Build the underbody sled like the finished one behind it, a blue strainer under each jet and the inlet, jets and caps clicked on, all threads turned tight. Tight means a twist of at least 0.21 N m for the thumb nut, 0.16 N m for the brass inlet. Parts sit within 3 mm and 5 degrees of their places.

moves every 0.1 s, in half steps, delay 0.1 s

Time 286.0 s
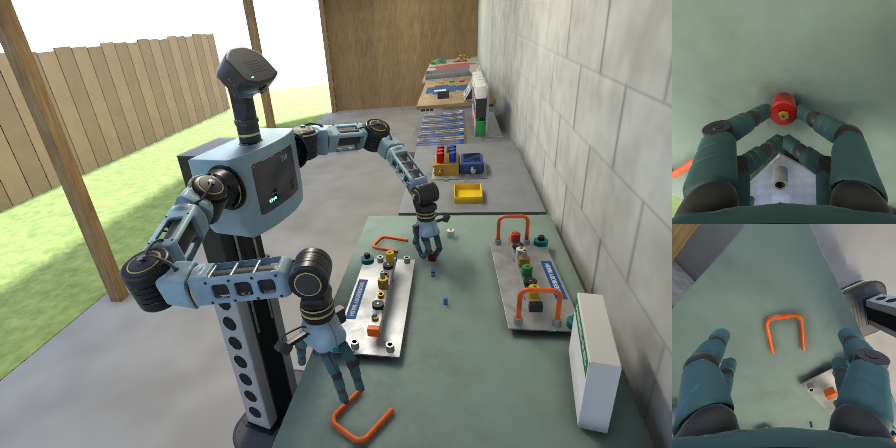C525 R480645398500600500437500578112t518435631i519565631m481565631r481435631e404594413 L557683560500600500539500408021t518518631i519481631m481494627r481504627e524591619

L498484501i500536480
L498464501
L496428498
L491398489
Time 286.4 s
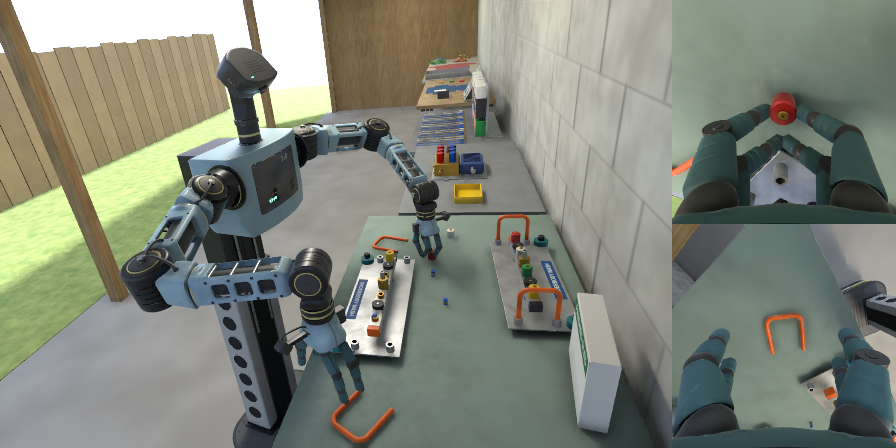C525 R480645398500600500437500578112t518435631i519565631m481565631r481435631e404594413 L557681560500600500539500408021t518518630i519481631m481494627r481504627e524590620

L473390460
L453404427501498502500
L437434394e533476439
L426460375501496502500
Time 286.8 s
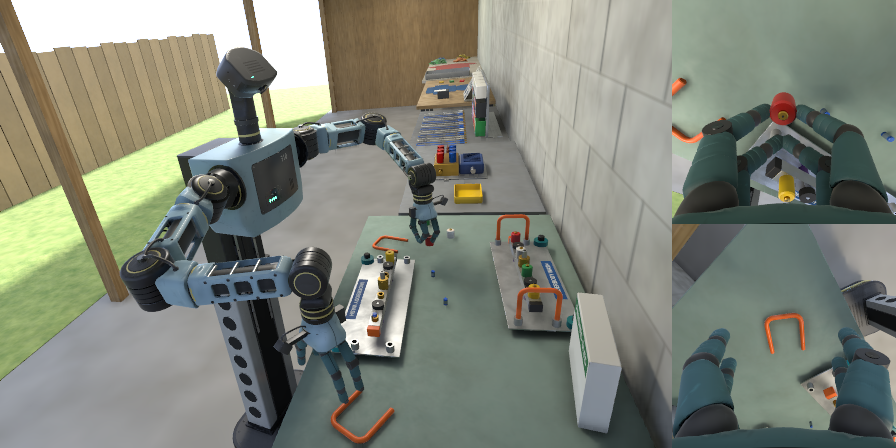C525 R480645398500600500437500578112t518435631i519565631m481565631r481435631e404594413 L553664554501600500539499408021t518518630i519481631m481494627r481504627e523585621

L420478367
L417484367498496501500
L417484367
L418484368
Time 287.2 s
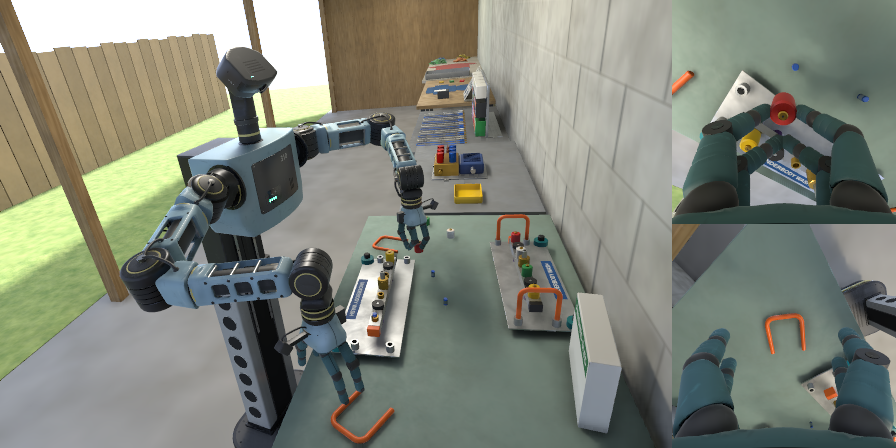C525 R480645398500600500437500578112t518435631i519565631m481565631r481435631e405594413 L541658532500600501541501409021t518518630i519481631m481494627r481504627e530583605

L417484367498498501500e511498367
L418486368
L418484365499496498500
L420484367499496498500
